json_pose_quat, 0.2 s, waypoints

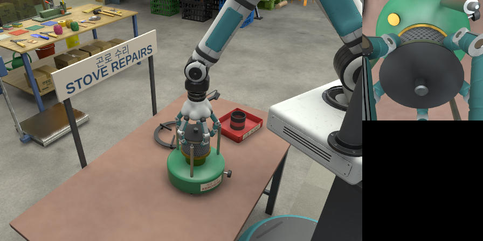R 367 322 851, 0 0 -100, -73 68 0, 93, tips 0 -56 146, 51 -17 146, 31 44 146, -32 44 147, -53 -17 146. Base. Camera -316 791 1476, 71 -42 -56, -52 -85 -2
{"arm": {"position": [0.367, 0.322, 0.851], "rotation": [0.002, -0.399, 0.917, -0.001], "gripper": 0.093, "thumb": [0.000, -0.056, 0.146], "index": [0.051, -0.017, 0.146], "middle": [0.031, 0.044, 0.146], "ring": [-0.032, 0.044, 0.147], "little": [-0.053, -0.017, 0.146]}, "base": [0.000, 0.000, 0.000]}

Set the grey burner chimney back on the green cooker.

{"arm": {"position": [0.366, 0.322, 0.853], "rotation": [0.000, -0.399, 0.917, -0.001], "gripper": 0.105, "thumb": [0.000, -0.062, 0.147], "index": [0.058, -0.019, 0.147], "middle": [0.036, 0.050, 0.147], "ring": [-0.036, 0.050, 0.147], "little": [-0.059, -0.020, 0.147]}}
